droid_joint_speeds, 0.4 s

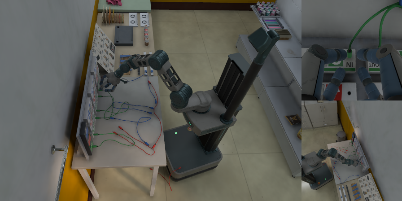R joints 3 51 38 94 -27 13 -72, 663 -370 912, 64 -14 -76, 68 57 46, 36, tips 0 -26 158, 26 0 157, 0 30 159, -32 0 160. Torso joints 578. Base. Camera 749 764 2189, -23 -57 -79, -94 33 4

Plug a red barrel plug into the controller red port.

[-0.52, 0.10, -0.41, 0.52, 0.54, -0.12, 0.46, 0.80, 0.000, 0.000, 0.000, 0.000, 0.000, 0.000, 0.000, -0.004, -0.001, 0.013, 0.000, -0.003, 0.000, 0.001, 0.000, 0.001]
